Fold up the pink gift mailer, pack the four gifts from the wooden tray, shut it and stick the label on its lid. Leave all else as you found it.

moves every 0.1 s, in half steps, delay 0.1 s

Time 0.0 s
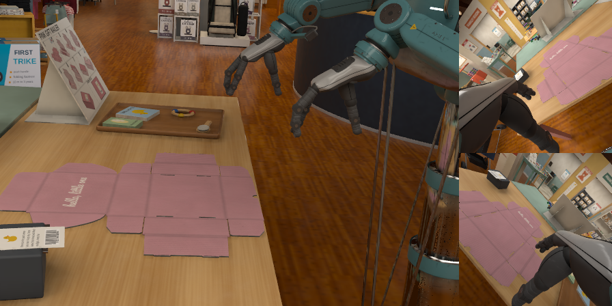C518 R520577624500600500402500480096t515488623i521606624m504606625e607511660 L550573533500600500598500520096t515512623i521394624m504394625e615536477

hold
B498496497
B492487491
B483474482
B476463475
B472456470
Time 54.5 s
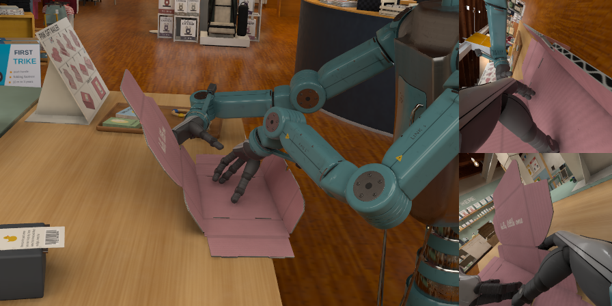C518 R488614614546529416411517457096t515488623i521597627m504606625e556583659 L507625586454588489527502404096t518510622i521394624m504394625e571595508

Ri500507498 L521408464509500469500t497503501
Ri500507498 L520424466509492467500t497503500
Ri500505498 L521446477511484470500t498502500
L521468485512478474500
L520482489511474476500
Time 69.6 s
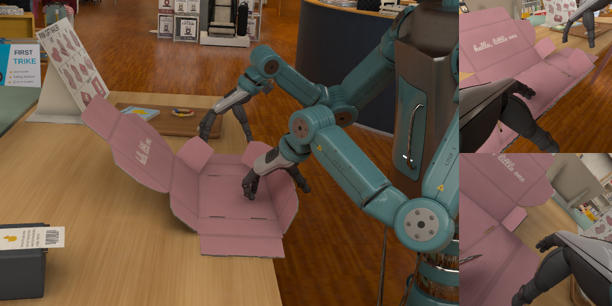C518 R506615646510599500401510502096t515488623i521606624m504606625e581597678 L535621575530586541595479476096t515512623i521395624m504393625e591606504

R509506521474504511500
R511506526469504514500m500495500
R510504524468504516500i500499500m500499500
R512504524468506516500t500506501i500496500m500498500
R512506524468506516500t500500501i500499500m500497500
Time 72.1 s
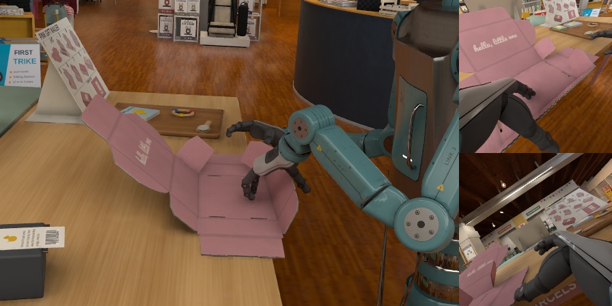C518 R519623669449508415417470547086t515497624i521597626m504598625e621612662 L535621575530586541595479476096t515512623i521395624m504393625e591606504

R488536476496512499500
R491510464499504498500
R494494463503496497500e514500494
R490484468503492497500e517496520
R488468478503484497500e513492548 Lm495489499
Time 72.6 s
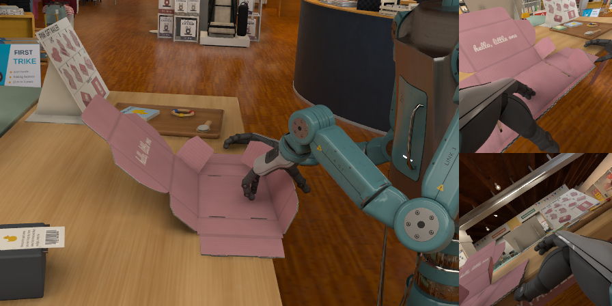C518 R517627662444507417419472552086t515497624i521597626m504598625e621613654 L535621575530586541595479476096t515512623i521395624m504393625e591606504

R486458484506478493500e505486562
R482458484508476486500
R477462479508476479500
R476468474509478477500
R475472472509478476500
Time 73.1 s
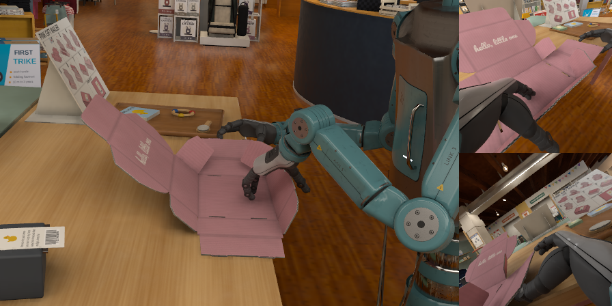C518 R514617656464518409408480533086t514496624i521597626m504598625e622609670 L535621575529586541595479476096t515512623i521395624m504394626e591606504

R475474472507478475500
R475476472507478475500
R473480469507478475500t502500500
R470484466507478475500
R466492459505476474500t502501500
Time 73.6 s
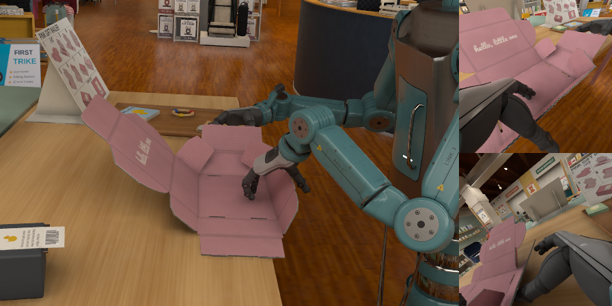C518 R508611648489530405401500512087t514495624i521597626m504598625e611601687 L535621575529586541595479477096t515512623i521395624m504394626e591606504

R464498452503476474500
R460502449503476476500t503502501
R462502452502478478500 Lm495488497
R475502470502488486500
R491502489
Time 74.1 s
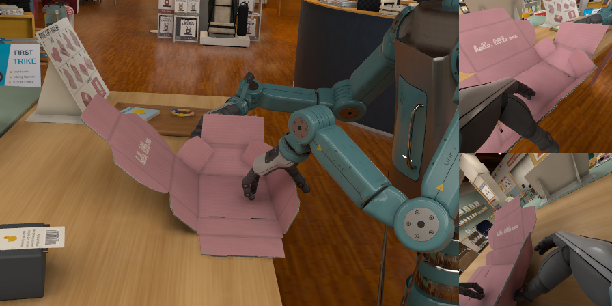C518 R500611635517532407403521490087t515496624i521597626m504598625e589594688 L535621575529586541595479477096t515512623i521395624m504393625e591606504

hold
R498500499500500500500
hold
Lm495489498
Lt500494502
Lt499484502
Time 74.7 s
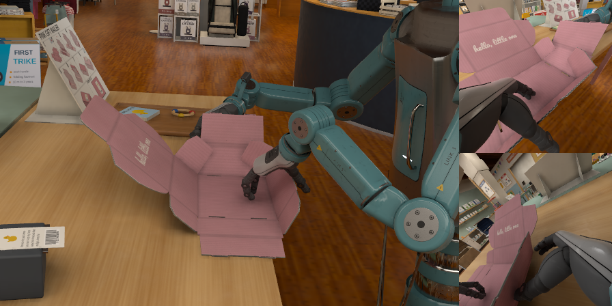C518 R500611635517532407403522490086t515496625i521597626m504598625e587594687 L535621575529586541595479476096t515512623i521395624m504393625e591606504

R498502499 Lt497472503
Rt502501500 Lt492459500
Lt492460496
Lt496462492
Lt505465489
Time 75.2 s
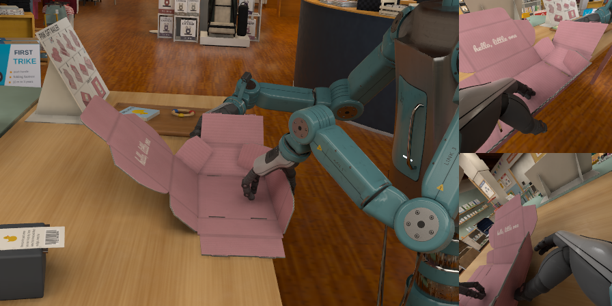C518 R500611635517532407403522490086t515497625i521597626m504598625e587594687 L535621575529586541595479477063t508472625i521395624m504392625e591606504

Rt501500500 Lt513470488
Lt519474487
Lt518483490
hold
hold
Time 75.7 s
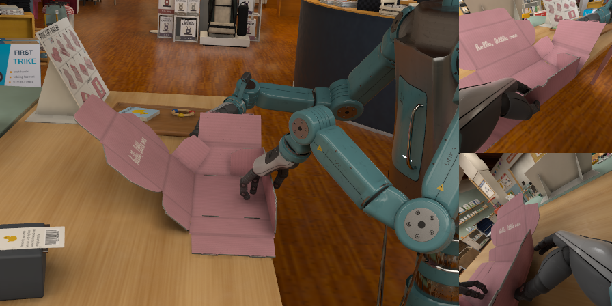C518 R500611635517532407403522490085t515497625i521597626m504598625e587594687 L535621575529586541595479477032t524436614i521395624m504382622e591606504

Rt501499499 Lt484521509
R495502496501500498500 Lt485518508
R479512488500500492500 Lt498513505
R459522478498498487500 Lt501513504
R449526473497498482500 Lt500506503
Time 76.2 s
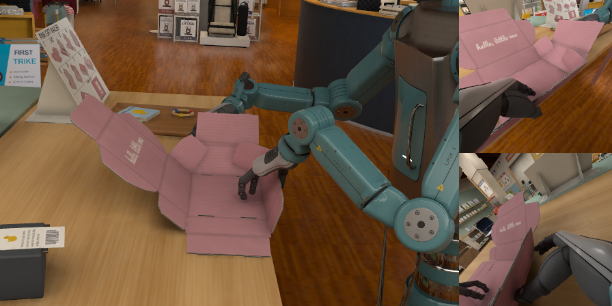C518 R498612634518532407404525489087t515495624i521597626m504598625e585594686 L534621575529586541595479477047t517449619i521395624m504379621e591606504

R449524473499498483500t501500501 Lt498501501
R452524472498496485500t501501501 Lt503498500
R457522467498496485500 Lt505497499
R473514457498492491500 Lt503496497
R489506451499488498500t502504501 Lt498498498
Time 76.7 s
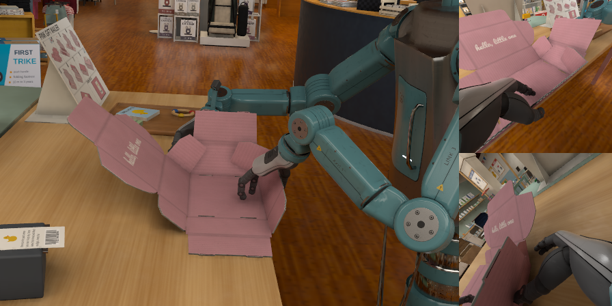C518 R486617627526525407409538484089t514494624i521597626m504598625e567589674 L534621575529587541595480477052t522453622i521395624m504378621e591606504

R498502448498488501500 Lt495499498
R504500451497488503500t501505501 Lt493498497
R518496466498490514500t501504501 Lt494496497
R534490476499490525500 Lt497494496
R544490485501492527500i501495501 Lt500493496
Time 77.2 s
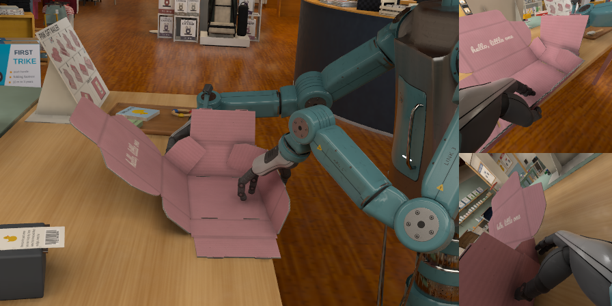C518 R486617616535524410410534474087t515498625i520601624m504598625e563587667 L534621574528587541595480478046t516449618i521395624m500380621e591606504

R546490490499492525500i501493501 Lt503493497
R548492493498494516500t501499500i501492502 Lt504494498
R546492492498494508500i502492502 Lt505496500
R534494491t500499500m500497501 Lt504499501
R520498487t500505500i502490502m500494501
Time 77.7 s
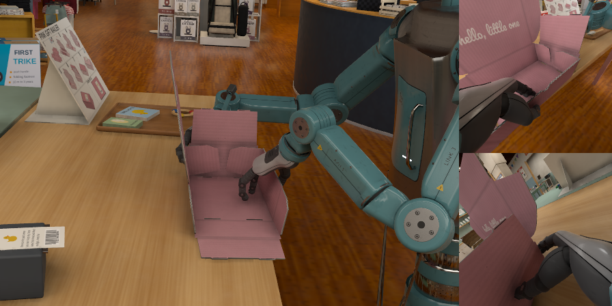C518 R496615616531531410405517473090t516498625i519602624m504604624e575595674 L534621574528587541595480478041t517445617i521395624m501384622e592606504

Rt500513501i502485502m501491501
Rt500521501i502480503m501487502
Rt500517500
Rt501506500i502487502m500492501
Rt501496500i502493501m500497500
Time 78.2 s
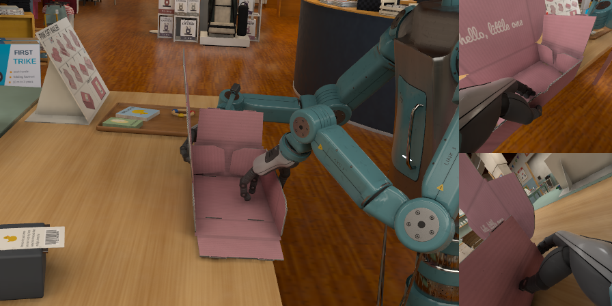C518 R497614617531531410405517473070t514513626i519596625m504600625e576596674 L534620574528587541596480478041t519447619i521395624m501388623e592606504

Rt502491500i502496501m500498500
R507496481497492489500t502488500i502498501m501499500
R502492480497494474500t502490499i502498501m501499500
R496488476497494466500
R494486477498494464500t501500500i502494501m500496501
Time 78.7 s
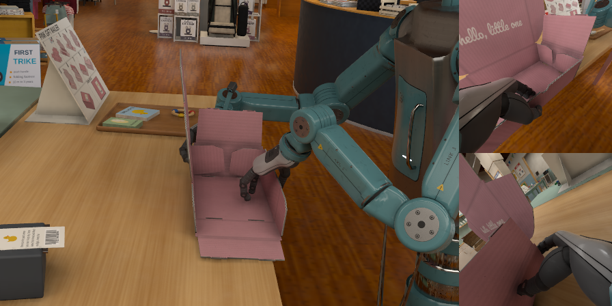C518 R496613616534528410407525473082t514503626i518599625m504603625e574594674 L534620574528587541596480478041t519447619i521395624m500388623e591606504

R494486477498494464500t501506501i502490502m500493501 Lt498506503
R496486476495494465500t502508501i502489502m500492501 Lt498508503
R499488475498500470500t502501500i502493501m500493500e482486497 Lt498508502
R503490476506510481500m500494501 Lt499503499
R509492476510520493500 Lt499499498
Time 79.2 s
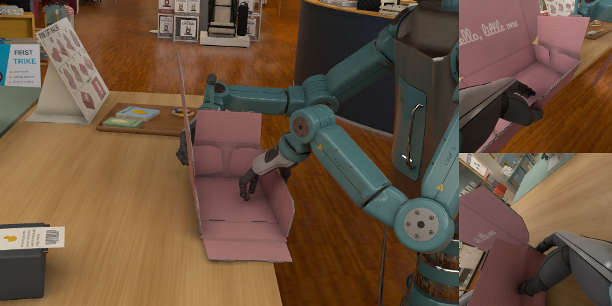C518 R494610613540516410418551473079t514505626i519596625m504603625e567589672 L534620574528587541596480478048t518454621i521395624m501386623e591606504

R513496477513524504500t501499500 Lt500493496
R515500475513524512500i502496501 Lt502487493
R516502473512522516500t500498500i502497501m500498500 Lt503483491
R516506473511520520500t500496500i502498501 Lt503481490
R516512471512520524500t499495500 Lt504480490
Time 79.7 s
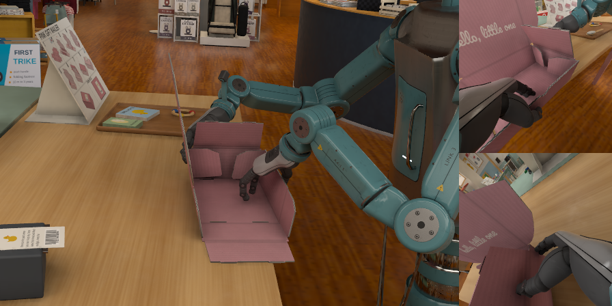C518 R494610610517529406413550499079t516504625i519597625m504599626e576593679 L534621574528587541595480478046t518450618i521395624m501383622e591607504

R515514475511518528500m500501500 Lt504481491
R514516479509516527500t497502500i501494501m500499500 Lt503485494
R510514486511518520500t495506500i501493501
R504512493514524510500
R500508500516530502500
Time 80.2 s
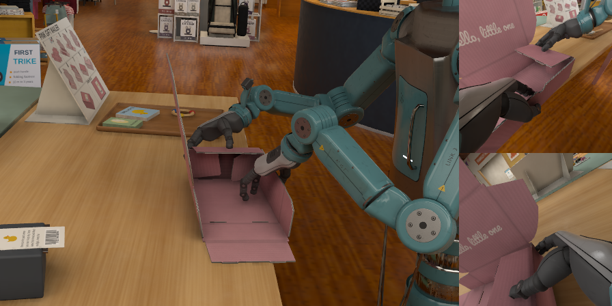C518 R496611607493539408407530520088t524496625i520599625m504599625e585598680 L535621574528587541595480478040t519442618i521395624m501380621e592607503

R496508505518532501500i500494501m500499500
R493506509519532499500t492508501i500498500m500498500
R493506509519532499500t491500500i500505499m500499500
R496504507515524500500t491500500 Lt520516504
R496506505508512502500t490501500 Lt521517503
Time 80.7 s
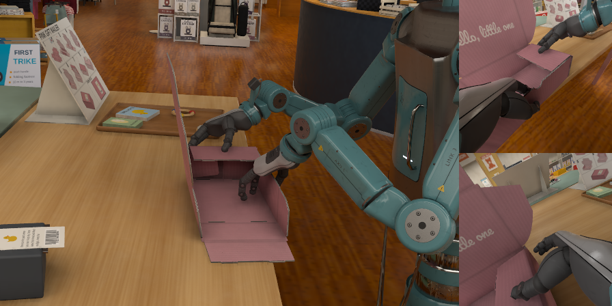C518 R494611608470552420416525548085t521495624i521593626m504597625e589605671 L534621574528587541595480478036t521437616i521395624m502378621e592607504

Rt490504500 Lt514514503
R499508502502502501500t490506500 Lt501511504
Rt489507501 Lt496503502
Rt489508501 Lt496501502
R499510502t489508501 Lt497500501
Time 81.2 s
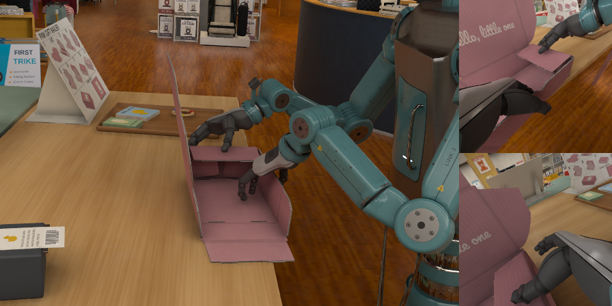C518 R494611609466553423418524553090t518492624i521597625m504597625e589605668 L534621574528587541595480478055t537457622i521395624m502379621e591607504

Rt489509500 Lt500499500
Rt489509500 Lt504498498
Rt489510500
Rt489510501
Rt489511501
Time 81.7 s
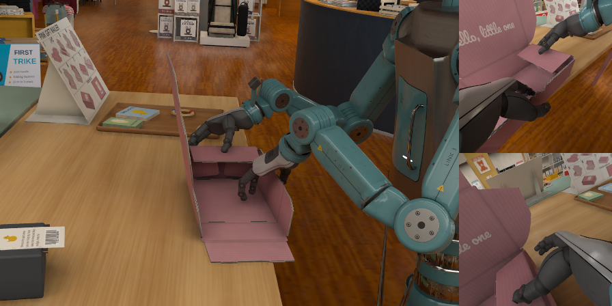C518 R494611609466553423419524553089t516493624i521597625m504597625e589605668 L534621574528587541595480478051t538453621i521395624m502379621e591606504

Rt489511501
hold
Rt489511500
hold
Rt489511500
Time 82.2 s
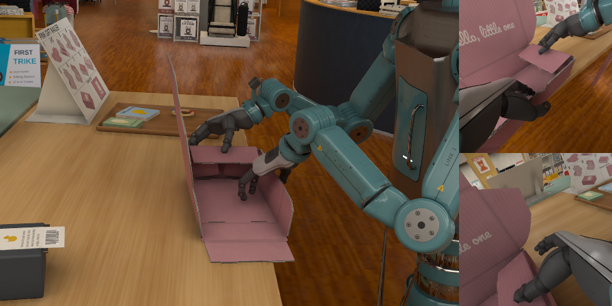C518 R494611609466553423419524553088t515495624i521597625m504597625e589605668 L534621574528587541595480478051t539453620i521395624m502379621e591606504

Rt490511500
R499510502511498499500t497509500i500494500m500495500
R499508496524496495500t500507500
R499506489534494491500t500507500i500494500m500495500
R501506484536492490500t498508501i500494501m500495500
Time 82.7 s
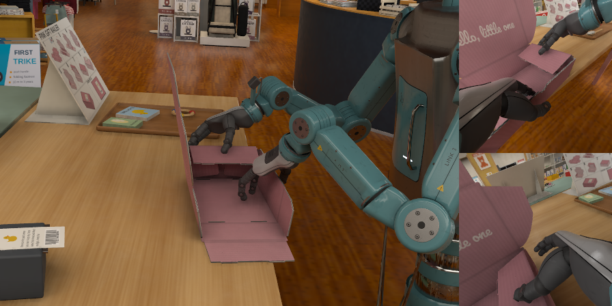C518 R494611608468559426418522553082t517496624i521593625m504594625e587605668 L534621574528587541595480478051t539453620i521395624m501379621e591607504

R502506486534494491500t496508501i500494501m500495500
R507508491526500495500t496508500i500495500m500495500
R511510497523506500500m500495500e492496491
R513512499520510502500t495506500i500497500m500495500e496500491
R513512499518510503500t494507500i501495500m500495500
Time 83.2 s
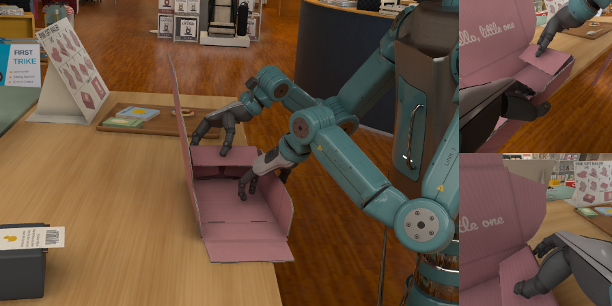C518 R496611606474578443418514556067t521503624i521585625m504586625e578601664 L534621574528587541595480478051t539453620i521395624m502379621e591606504

R511514499518508503500t494507500m500495500
R511514499520508502500t494506500i500495500m500495500
R511508499518510503500t496506500i500501500m500495500
R513510499517510505500i500501500m500495500
R513516499517512507500t495505500m500495500
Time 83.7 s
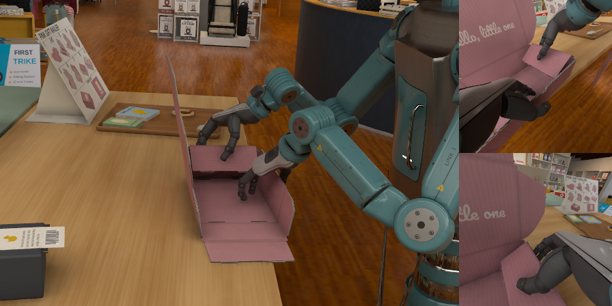C518 R498612606468585458424503565054t520511624i521582626m504579625e577602660 L534621574528587541595480478051t539453620i521395624m502380621e591606504

R510524501516514509500t495505500m500495500
R508530502516514509500m500495500
R507532504518514509500t493505500m500495500
R509536507518514509500m500495500
R506538508517514507500m500500499
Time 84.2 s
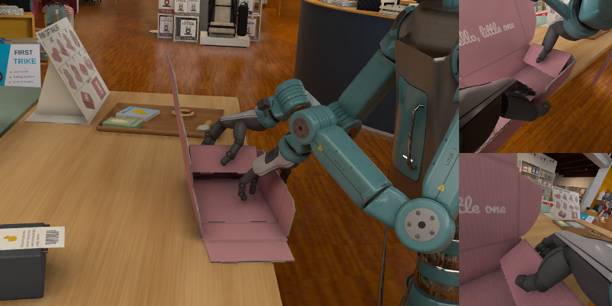C518 R500613606456586473432488573050t526512624i521583626m504571626e578604655 L534621574528587541595480477051t539453620i521395624m502379621e591606504

R502536509515514500500
R497536510512516495500t486506501m500501500
R495534509512516493500t485505501i500498500m500499500
R495536509512516493500t487518499i500490499m500494499
R497538512512516493500t488531495i499483498m500490497e492498483
